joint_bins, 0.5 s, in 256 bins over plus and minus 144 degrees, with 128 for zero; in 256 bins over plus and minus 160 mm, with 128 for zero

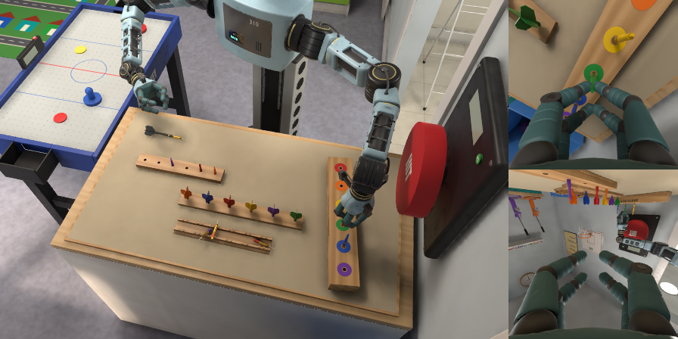R joints 42 74 -72 112 14 39 -42, 453 -124 160, 34 94 8, -94 34 0, 15, tips 19 -16 131, 19 16 131, -19 16 131, -19 -16 131. L joints 114 77 -120 64 98 -85 -44, 450 597 122, 3 0 -100, -87 49 -2, 0, tips 19 7 131, 19 -9 131, -19 -5 130, -19 5 130. Torso joints 644. Base. Camera 1066 700 1142, -48 -34 -81, -58 82 0

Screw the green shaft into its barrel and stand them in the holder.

128 128 128 128 128 128 128 36 128 128 128 128 128 128 128 128 128 128 128 128 127 127 129 129 129 128 75 0 128 128 128 128 128 128 128 128 128 128 128 128 128 128 128 128
